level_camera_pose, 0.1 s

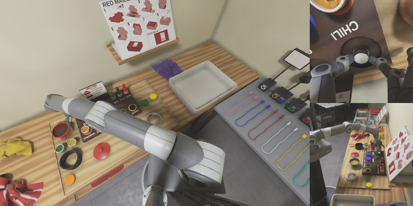R -535 859 412, -1 97 23, -100 0 -3, 34, tips 0 -30 176, 30 111 167, 0 27 178, -30 111 167. Base. Camera 922, 0 86 51, 100 0 0
R366715353499597523400500497034t500500500i500500500m500500500r500500500 B500500500

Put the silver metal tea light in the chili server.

R366717353499597522400500497019t500503499m500495499r500501500
